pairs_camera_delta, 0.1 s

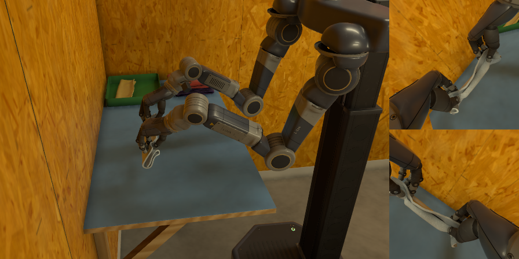R -154 -23 1270, -16 91 38, -96 -6 -26, 4, tips 16 36 125, 24 54 127, 3 55 125, -12 45 120, -28 49 110. L -135 53 1139, -19 77 61, 92 37 -17, 3, tips 15 -39 124, 21 -56 127, 4 -58 125, -12 -55 120, -28 -51 109. Base. Camera 1564, -1 -87 -50

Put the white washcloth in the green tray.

R: position x=-1 y=+0 z=+1 grip=-4 thumb thumb_x=+4 thumb_y=+34 thumb_z=-16 index index_x=-5 index_y=-22 index_z=-10 middle middle_x=+1 middle_y=-8 middle_z=-4 ring ring_x=+0 ring_y=-1 ring_z=-1 little little_x=+0 little_y=+1 little_z=+0 | L: position x=+0 y=+1 z=+0 rotation rx=-0.1 ry=+0.0 rz=-0.1 grip=-3 thumb thumb_x=+3 thumb_y=-31 thumb_z=-16 index index_x=-2 index_y=+23 index_z=-10 middle middle_x=+1 middle_y=+9 middle_z=-4 ring ring_x=+0 ring_y=+1 ring_z=+1 little little_x=+0 little_y=+0 little_z=+0 | base forward=+4 left=-51 turn_left=-1.0
